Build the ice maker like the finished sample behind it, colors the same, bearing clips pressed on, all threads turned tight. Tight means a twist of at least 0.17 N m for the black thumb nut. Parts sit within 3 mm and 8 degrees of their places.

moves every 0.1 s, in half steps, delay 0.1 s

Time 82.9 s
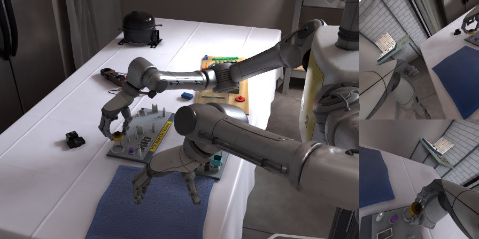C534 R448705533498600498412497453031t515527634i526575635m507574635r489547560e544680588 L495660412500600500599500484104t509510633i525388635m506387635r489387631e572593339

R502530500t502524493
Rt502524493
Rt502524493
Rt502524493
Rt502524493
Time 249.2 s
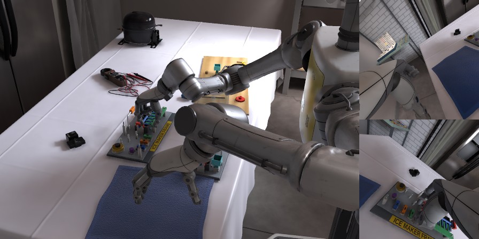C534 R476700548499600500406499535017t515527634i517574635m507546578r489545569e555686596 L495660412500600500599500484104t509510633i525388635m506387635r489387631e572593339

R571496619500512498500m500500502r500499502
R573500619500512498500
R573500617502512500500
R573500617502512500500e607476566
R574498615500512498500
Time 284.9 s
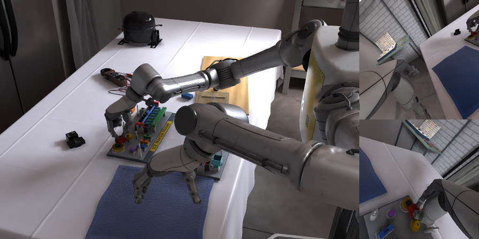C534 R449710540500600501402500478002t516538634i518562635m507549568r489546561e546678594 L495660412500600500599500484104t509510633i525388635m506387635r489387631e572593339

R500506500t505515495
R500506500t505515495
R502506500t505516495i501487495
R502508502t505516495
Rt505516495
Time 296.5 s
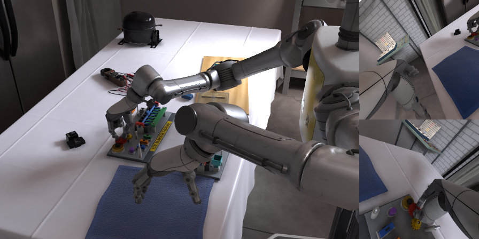C534 R449711541500600501402500479001t517539634i517564635m507548568r489546561e546679593 L495660412500600500599500484104t509510633i525388635m506387635r489387631e572593339

R504506502
R506504501
R504504502
R504502500
R506500499
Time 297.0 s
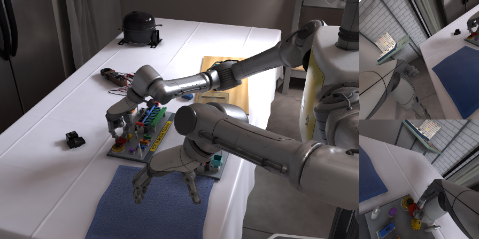C534 R449711540499600501402500479001t517539634i517564635m507548568r489546561e547680593 L495660412500600500599500484104t509510633i525388635m506387635r489387631e572593339

hold
R502498496
hold
R502500496i503484494
R504504498
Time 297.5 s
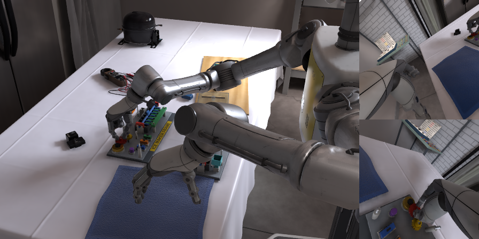C534 R449711540500600501402500479001t517539634i517564635m507548568r489546561e546680593 L495660412500600500599500484104t509510633i525388635m506387635r489387631e572593339

R504504500
R504506500500500500500
R502506500
R502508500
hold
R502506498
R500504496
R501504494
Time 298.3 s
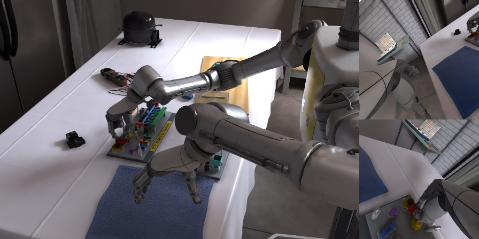C534 R449711540499600501402500479001t517539634i517563635m507548568r489546561e546680593 L495660412500600500599500484104t509510633i525388635m506387635r489387631e572593339

R501502494
R502500496
R502500500
R502502500
R502504500
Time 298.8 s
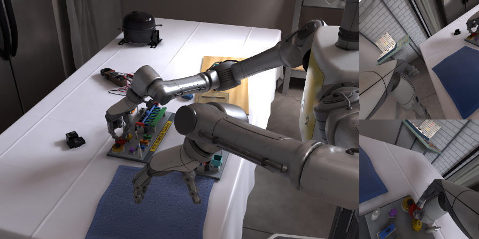C534 R449711540500600501402500479001t516538634i518563635m507548568r489546561e546679593 L495660412500600500599500484104t509510633i525388635m506387635r489387631e572593339

R502506500
hold
R500504498
R498502496
R497502494t503515494i502486495
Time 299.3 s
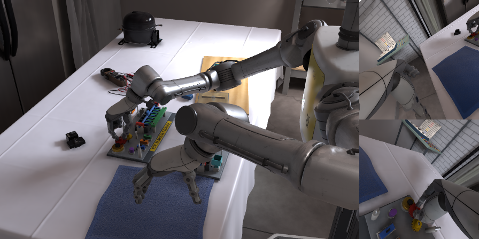C534 R449711540500600501402500479002t516537634i518562635m507548568r489546561e546679593 L495660412500600500599500484104t509510633i525388635m506387635r489387631e572593339

R497500494
R502500500t503517494i501489496
R504500502
R504502502
R502504500
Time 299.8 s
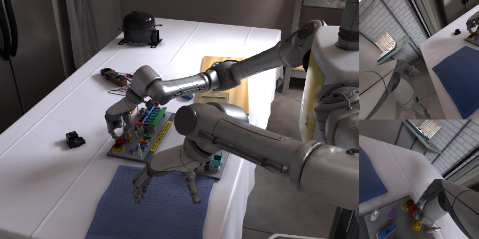C534 R449711540500600501402500479002t516537634i517561635m507548568r489546561e546679592 L495660412500600500599500484104t509510633i525388635m506387635r489387631e572593339

R502506500
hold
R498504500
R496502500
R494502497
R494500499
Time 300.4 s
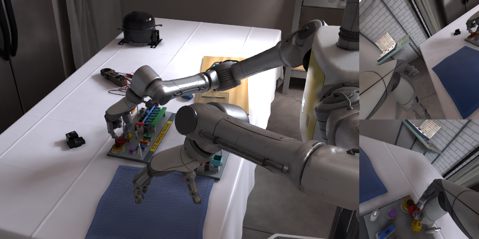C534 R448711540500600501402500479002t516536634i517561634m507548568r489546561e545679592 L495660412500600500599500484104t509510633i525388635m506387635r489387631e572593339

R500500502
R502500504i502491497
R502502502
R502504502
Ri501490496
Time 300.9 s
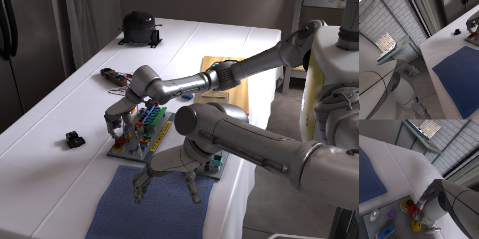C534 R448711540500600501402500479003t516536634i518561635m507548568r489546561e545679592 L495660412500600500599500484104t509510633i525388635m506387635r489387631e572593339

hold
R498504504
R500502502
R502502502
R502504502
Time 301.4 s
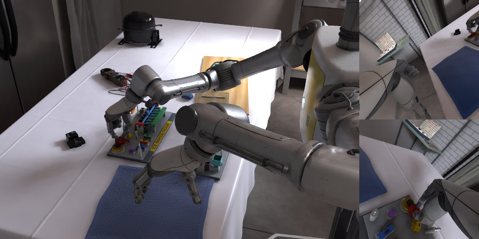C534 R448711540500600501402500479002t516536634i517561634m507548568r489546561e546679592 L495660412500600500599500484104t509510633i525388635m506387635r489387631e572593339

R502506502
hold
R502506502
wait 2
R502500502t502509497i501494498
R502504502t500499500i500499500
Ri500501500
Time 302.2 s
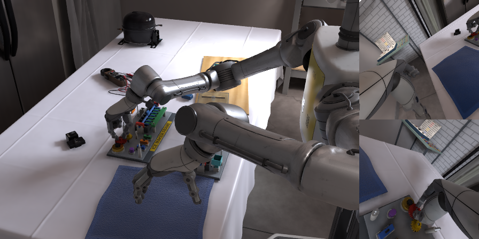C534 R449711540500600501402500479002t516537634i517562635m507549568r489546561e546679593 L495660412500600500599500484104t509510633i525388635m506387635r489387631e572593339

R502506502t500499500
Ri500501500
Rt500499500i500502500
Ri500503500
Rt500498500
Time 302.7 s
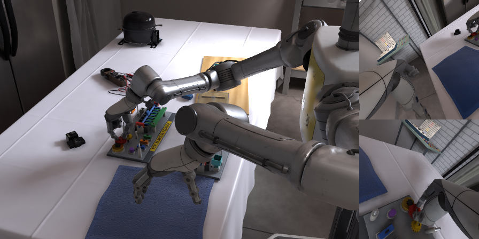C534 R448711540500600501402500479005t516535634i517562634m507549568r489546561e546679592 L495660412500600500599500484104t509510633i525388635m506387635r489387631e572593339

R502496502i499503500
R502480502i499503501
R507460509m500500501r500500501
R520444522i500502501m500500502r500498505
R539446547m500499508r500499506
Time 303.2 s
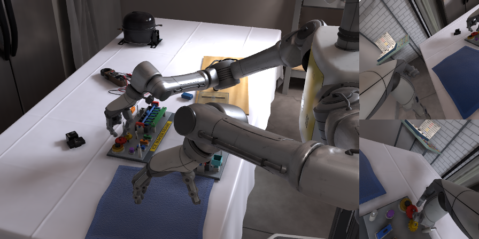C534 R449706541500600501402500479008t516533634i517566635m507548568r489546561e545678593 L495660412500600500599500484104t509510633i525388635m506387635r489387631e572593339

R560462575500502500500i500501500m500499505r500499506
R578482597t500500501m499499508r500499505
R584492608498502500500i499501500m499500506r500498504
R588498613498502498500r500499503
R590500613500504498500
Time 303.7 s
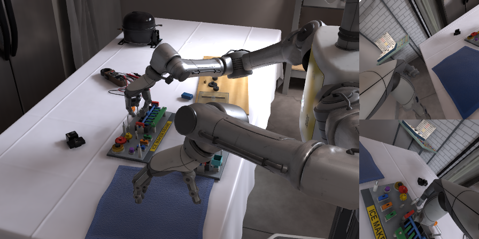C534 R466699562499600501402499480009t516533634i517568635m507547578r489543570e560676610 L495660412500600500599500484104t509510633i525388635m506387635r489387631e572593339

R590500613m500500501r500500501
R590500613500502498500m500500501
R590500613
R590500613500502498500
R588500611
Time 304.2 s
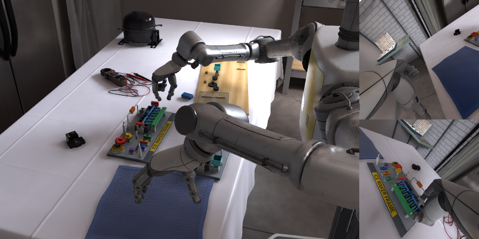C534 R489699591499600501402499482009t516533635i516569635m507547580r489543571e590669629 L495660412500600500599500484104t509510633i525388635m506387635r489387631e572593339

R588500611500504500500
R588498611
R588498609500502498500
R588500609500502498500
R588500609500504498500
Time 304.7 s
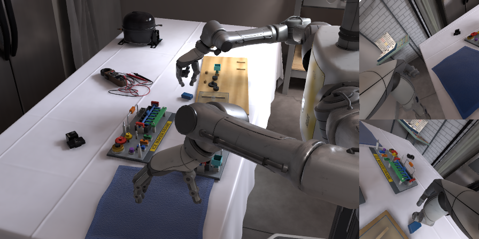C534 R512699620499600500401499484009t516533635i516569635m507547580r489543571e621652637 L495660412500600500599500484104t509510633i525388635m506387635r489387631e572593339

R586500608
R586500608500502498500e574470488
R581504602500502498500e562492485
R573514589e548502485
R555530567500502498500e527512489
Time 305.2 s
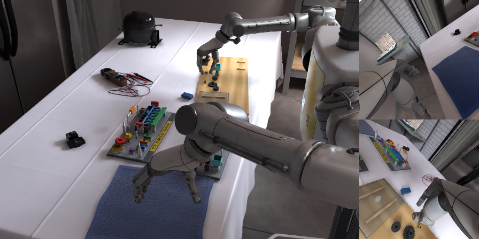C534 R533700647499600500401499486009t516533635i516569635m507547580r489543571e643642635 L495660412500600500599500484104t509510633i525388635m506387635r489387631e571593339

R534548538e511518493
R514554516
R504544502
R502526500
R502510498
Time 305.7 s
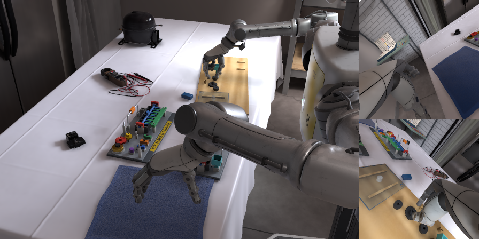C534 R539711654500600500401500487009t516533635i516569635m507547580r489543571e646646633 L495660413500600500599500484104t509510633i525388635m506387635r489387631e571593339

hold
hold
hold
hold
hold
R502498498
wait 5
R500498496
hold
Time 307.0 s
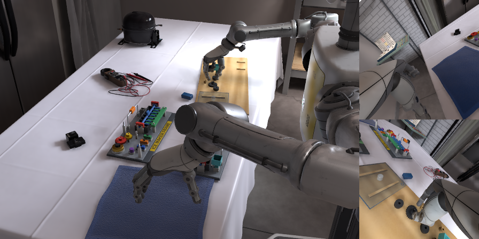C534 R539712654500600500401500487009t516533635i516569635m507547580r489543571e646647633 L495660413500600500599500484104t509510633i525388635m506387635r489387631e571593339

hold
hold
R502504496i500499500
R503510494
R503512494
R502510498
